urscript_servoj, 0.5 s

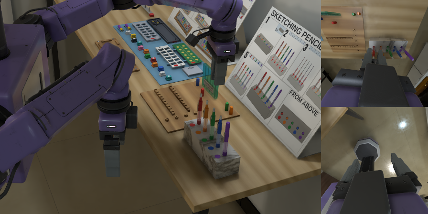R joints 155 59 55 130 -16 -110 96, 341 -202 246, 0 0 -100, 0 -100 0, 94. L joints 110 35 80 76 -35 -117 94, 583 197 199, 0 0 -100, 25 -97 0, 19. Torso joints 650. Base. Camera 442 -1065 953, -1 83 -56, 100 2 2
servoj([2.7070, 1.0339, 0.9664, 2.2627, -0.2864, -1.9263, 1.6819]) # right
rq_move(0) # right
servoj([1.9194, 0.6145, 1.3960, 1.3239, -0.6096, -2.0502, 1.6394]) # left
rq_move(204) # left
set_torso([0.650])
set_base([0.000, 0.000, 0.0000])

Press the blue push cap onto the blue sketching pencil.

servoj([2.7067, 1.0323, 0.9664, 2.2624, -0.2864, -1.9265, 1.6823]) # right
servoj([1.8655, 0.9580, 1.4124, 1.4542, -0.7196, -2.0629, 1.3981]) # left
set_base([0.000, 0.000, -0.0004])
